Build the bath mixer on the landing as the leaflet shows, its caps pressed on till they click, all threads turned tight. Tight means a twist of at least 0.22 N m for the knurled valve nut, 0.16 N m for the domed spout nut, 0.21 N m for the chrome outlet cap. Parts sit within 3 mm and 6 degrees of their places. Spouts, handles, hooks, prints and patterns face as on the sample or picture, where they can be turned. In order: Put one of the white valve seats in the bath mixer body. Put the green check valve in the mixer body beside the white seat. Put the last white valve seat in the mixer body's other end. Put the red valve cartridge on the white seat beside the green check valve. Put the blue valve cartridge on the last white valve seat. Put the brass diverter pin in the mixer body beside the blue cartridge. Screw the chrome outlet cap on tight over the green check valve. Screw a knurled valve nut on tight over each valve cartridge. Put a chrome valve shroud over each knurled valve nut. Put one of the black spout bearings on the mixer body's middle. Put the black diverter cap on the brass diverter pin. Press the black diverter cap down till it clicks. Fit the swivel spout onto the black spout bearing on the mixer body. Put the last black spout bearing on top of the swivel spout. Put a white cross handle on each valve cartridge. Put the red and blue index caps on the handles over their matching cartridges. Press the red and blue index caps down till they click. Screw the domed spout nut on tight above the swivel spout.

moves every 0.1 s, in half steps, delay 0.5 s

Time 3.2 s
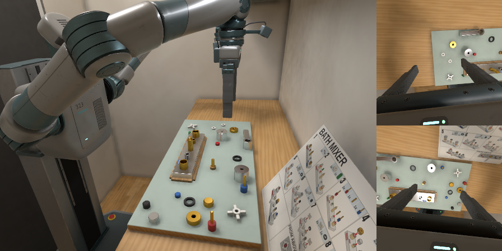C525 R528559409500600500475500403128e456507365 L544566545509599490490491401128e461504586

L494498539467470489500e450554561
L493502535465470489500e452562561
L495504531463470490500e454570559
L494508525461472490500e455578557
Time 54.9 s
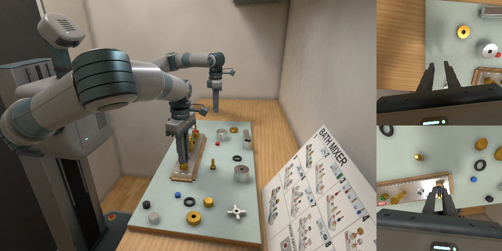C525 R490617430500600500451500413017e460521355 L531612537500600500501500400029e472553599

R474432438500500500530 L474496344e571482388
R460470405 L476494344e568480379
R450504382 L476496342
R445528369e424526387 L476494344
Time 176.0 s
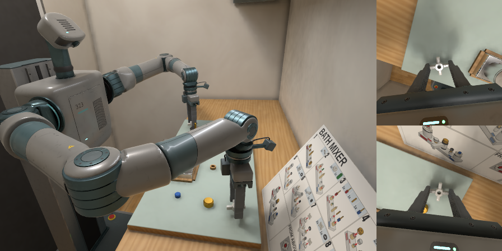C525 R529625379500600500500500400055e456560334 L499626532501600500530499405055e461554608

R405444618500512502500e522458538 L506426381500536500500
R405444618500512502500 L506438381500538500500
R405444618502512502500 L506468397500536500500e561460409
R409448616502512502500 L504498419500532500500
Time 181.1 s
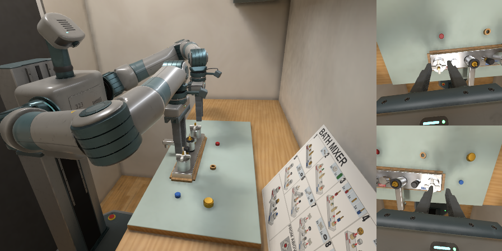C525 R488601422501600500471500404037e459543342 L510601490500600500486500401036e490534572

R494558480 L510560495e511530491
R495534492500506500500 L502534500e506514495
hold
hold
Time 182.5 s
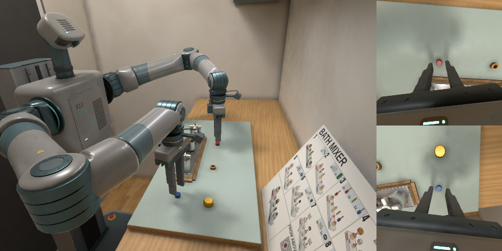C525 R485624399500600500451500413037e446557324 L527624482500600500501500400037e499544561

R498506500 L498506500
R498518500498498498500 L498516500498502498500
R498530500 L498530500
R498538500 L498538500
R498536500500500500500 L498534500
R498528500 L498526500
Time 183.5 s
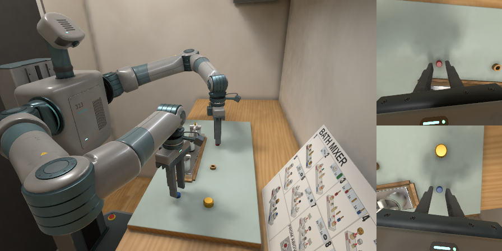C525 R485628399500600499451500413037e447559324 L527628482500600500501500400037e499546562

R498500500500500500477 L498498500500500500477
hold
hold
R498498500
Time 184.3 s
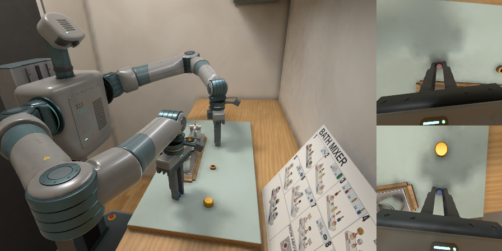C525 R485631399500600500451500413019e447562324 L527631482500600499501499400019e499548562

R502406524e516442521 L483408508
R505394552e534434543 L461392516
R510392579e551432563 L442384524
R512394597e560432580 L427386533
R513400607e561432590 L413394539
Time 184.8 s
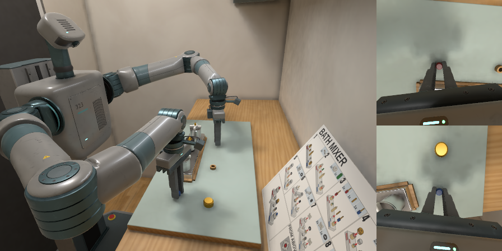C525 R485630400500600500451500413019e447561324 L527630482500600499501499400019e499547562

R515404613 L404402542
R513426607 L405428540e460462544
R511456593 L417460534
R507490570 L438494524
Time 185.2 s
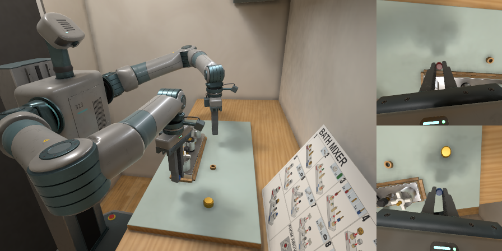C525 R486615405500600500451500413019e450551329 L523615484501600499501499400019e496540565

R504512540 L461516514
R502520518 L482520506
L492514501
hold
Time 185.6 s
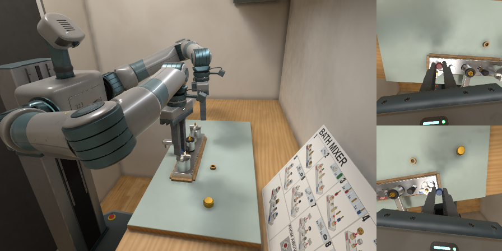C525 R488600422500600499451499413019e460540343 L510599490501600499501499400019e490533573

hold
hold
R498500498
hold
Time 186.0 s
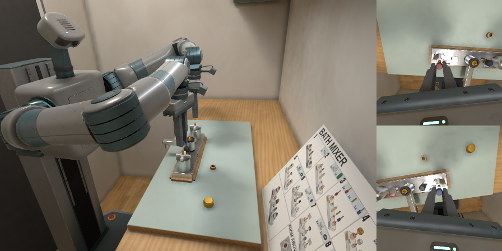C525 R490599430500600499451499413019e464539350 L503599493500600499501499400019e487532577

hold
hold
R498498496
hold
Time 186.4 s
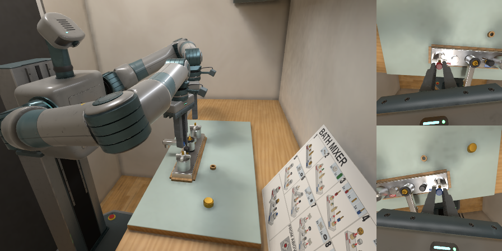C525 R490601431500600499451499413019e464540351 L503601493500600499501499400019e487533577

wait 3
R496508498 L498506498502500500500
R498516498 L498516496
R498524496 L498524496
R498526496502500498500 L498528496
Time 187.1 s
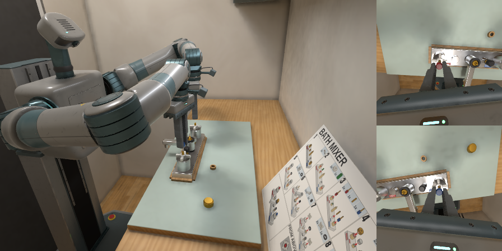C525 R490601430500600499451499413019e464540350 L503601493500600499501499400019e487533577

R498526496 L498526498
R496524498 L496524498500498498500
R498522498 L496520500
R498520500500500500500 L498518500
L498512498500500500500
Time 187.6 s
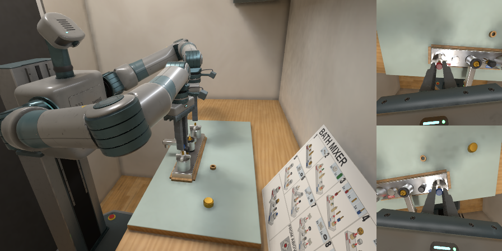C525 R490604430500600500451499413019e464542350 L503603493500600500501500400019e488534576

hold
L498502498
hold
hold
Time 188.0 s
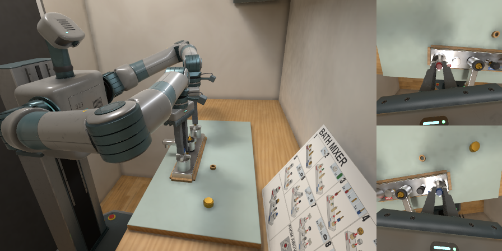C525 R490607430501600500451501413019e464544349 L503607493500600500501500400019e488536576

R498502498500500500510 L498502500500500500510
R498502498500500500507 L498502500500500500507
hold
hold
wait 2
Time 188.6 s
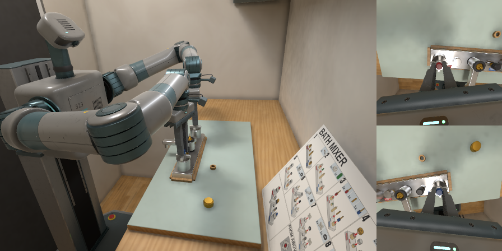C525 R490608430501600500451500413019e465545349 L503608493500600500501500400019e489536576

hold
hold
R496492498 L498494498
R496486498 L498486498
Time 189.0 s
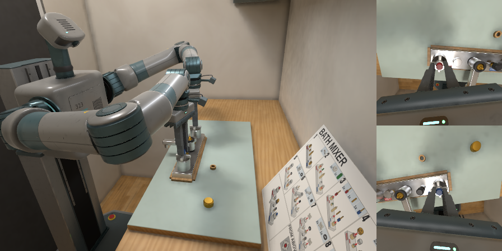C525 R490608430501600500451500413019e465545349 L503609493500600500501500400026e489537577

R498480498 L498480498
R498476500 L498476498
R498478500 L496478498
hold
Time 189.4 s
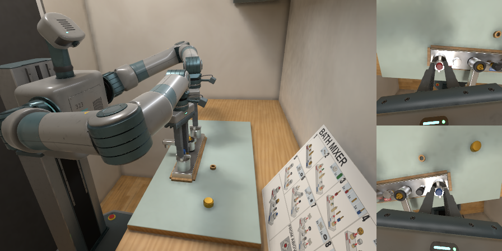C525 R490609430500600500451500413026e465546349 L503609493500600500501500400026e489537577

hold
L498496498
R498498498500500500474 L498496498500500500474
hold
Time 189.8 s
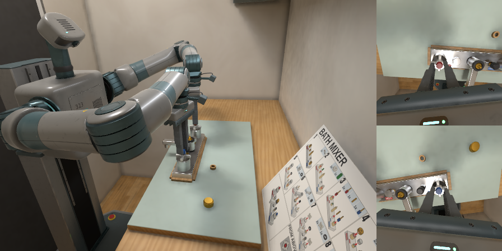C525 R490606430501600500451500413026e464544349 L503606493500600500501500400026e488536577

L498498498
hold
hold
R498504498 L498504498
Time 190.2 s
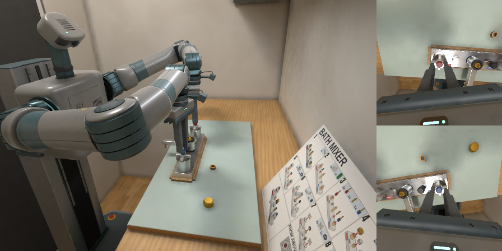C525 R490605430501600500451500413026e464543349 L503605493500600500501500400025e488535577

R498510498 L498510498
R498518498 L498518498
R498522498 L498522500
R498530498 L498528500
R498534498 L498532500e504510498
hold
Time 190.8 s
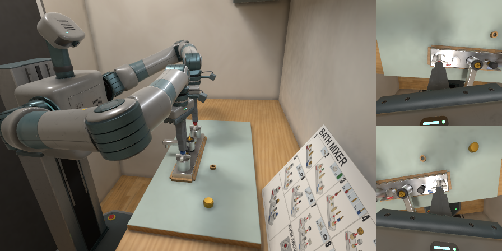C525 R490605430501600500451500413000e464543349 L503605493500600500501500400000e488535577

hold
hold
hold
hold
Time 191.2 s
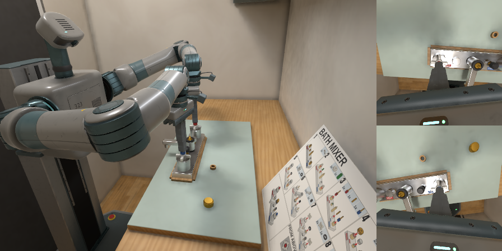C525 R490606430502600500451501413000e464544349 L503606493501600500501500400000e488536577

R498522500 L498520500
R498506498 L498508500
R500478496500496502500e496480502 L498480500
R505450485500492502540 L501452506
R520448454500488500540 L516434535
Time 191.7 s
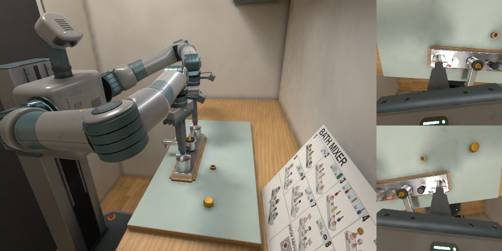C525 R490606430502600500451501413000e464545349 L503606493502600500501500400000e488535576

R532462418500484500540 L529430565500500498540
R543500391500482500512 L546446594500500498540
R554530380500482500500 L557464609502500500540
R558550378500482500500 L564474616502500500526e452522565
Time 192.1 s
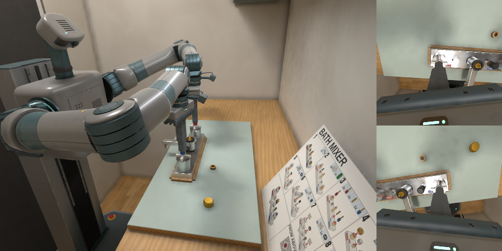C525 R490606430500600500452500412000e464544349 L503606493500600500501500400000e488535576

R556560380500484500500 L562482614e455522557
R554564380498484498500 L550500598e464524546
R551566384498484498500 L535520573e477526532
R542570401498484498500 L520532544
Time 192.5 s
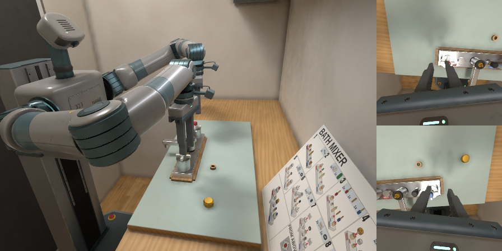C525 R494600421500600500458500409049e460542343 L507597500501600500501500400034e483533582

R533574424500486498500 L510534521
R520564454500488498500 L503524508
R508550477
R501530492 L498504500500500500500
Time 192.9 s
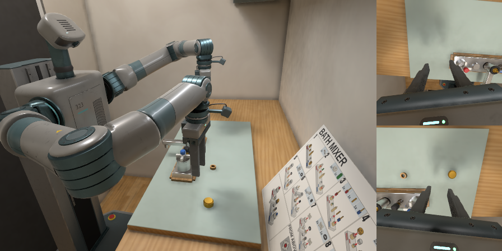C525 R503608403500600501467501406049e454550333 L516594518500600500501500400060e476537592

hold
hold
L498498498
R498500498
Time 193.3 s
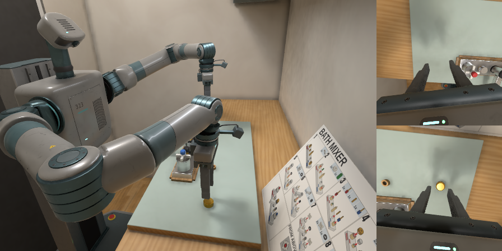C525 R510620389500600501475501403049e450557328 L519599523500600500501500400060e474540595

hold
R498500498
R498508498
R498518498
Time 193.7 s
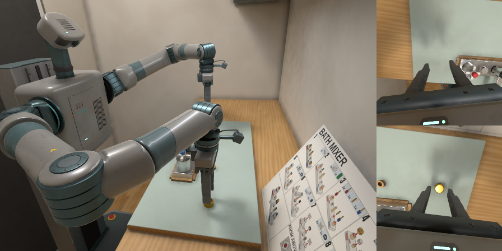C525 R510623389500600500476500403049e450559328 L519599523500600500501500400060e474541595

R498532498498502502500
R498542498
R498540500
R498530500500500500500
R498516498e500502502
R496508498500500498474
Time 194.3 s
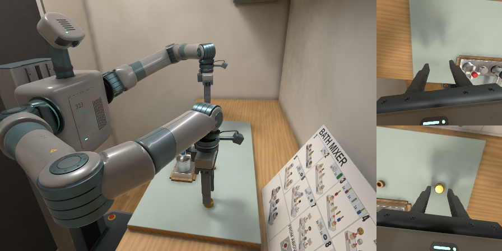C525 R510624389501600500476500403049e450560328 L519599523500600500501500400060e474541595

hold
hold
hold
R498498498
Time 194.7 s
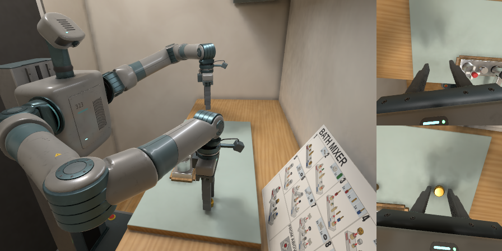C525 R510630389499600499475499403049e451563328 L519599523500600500501500400060e474541595

R498488498500500500490
R498472500500496500500
R497440508500484500500
R494414525500470500500
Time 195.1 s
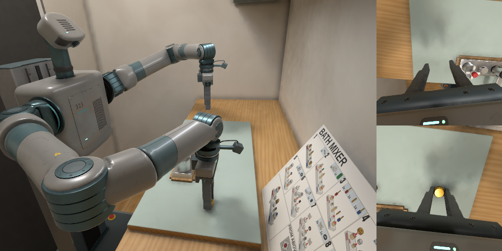C525 R510631389500600499475499403031e450562328 L519599523500600500501500400060e474541595

R488406558500456500500
R481412590500448500500
R475420615500442500500
R472426627500438502500
R473428633502438502500
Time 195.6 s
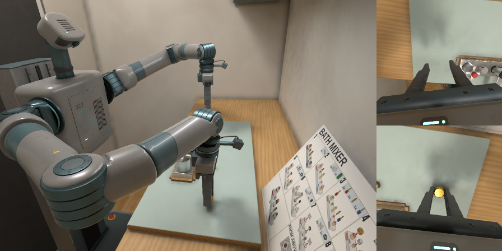C525 R510626389500600499479499402031e450560328 L519599523500600500501500400060e474541595

R473430635502436502500
R471436637502436500500
R471442638500436500500e552462603
R470450642500436500500e551466611
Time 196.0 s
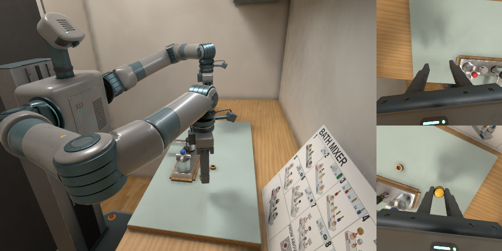C525 R507613402500600499506499400031e455553334 L519599523500600500501500400060e474541595

R470460644500436500500e548470616
R469468648502438500500
R470478644502438500500
R472496627502440500500
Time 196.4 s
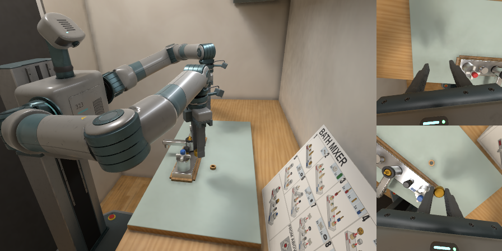C525 R504603423500600500538500408031e464548347 L519599523500600500501500400060e474541595

R478516601500444500500
R484530566500458500500
R491532533502474500500
R495524513502486500500
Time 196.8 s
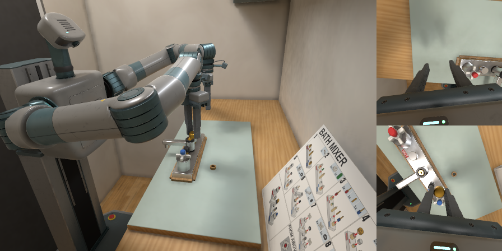C525 R500597445500600499567500426031e471542364 L519599523500600500501500400060e474541595

hold
hold
hold
hold
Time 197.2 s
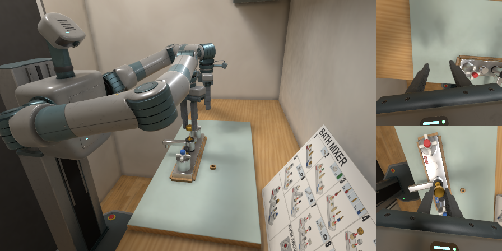C525 R497599461500600499585500447031e476543379 L519599523500600500501500400060e474541595

hold
R496506498
R496516498500500498500
R496524500
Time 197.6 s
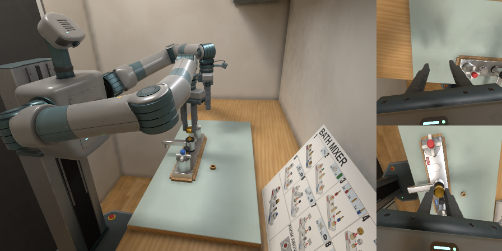C525 R497602462500600500587500450031e477546380 L519599523500600500501500400060e474541595

R498526500
R498524500
R498524498
R496522498
R498520498
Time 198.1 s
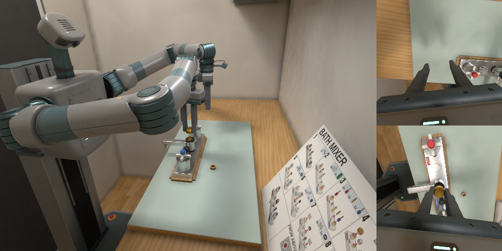C525 R496603462500600500587500450031e477546380 L519599523500600500501500400060e474541595

hold
R498506500
hold
hold
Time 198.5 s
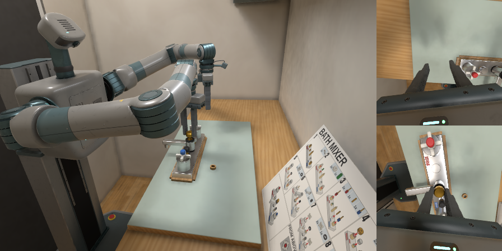C525 R496607462500600500587500450031e477549380 L519599523500600500501500400060e474541595

R498506500502544500500
R498506500502590500500
R498506500502628500500
R498506500502644500500e498486500
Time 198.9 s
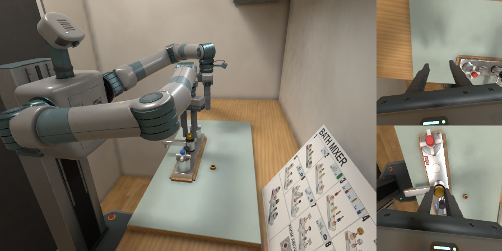C525 R496609462500600499587499450031e477550380 L519599523500600500501500400060e474541595

R498506500502650500500
R498506500502654500500
R498506500502654500500
R498506500502654500500
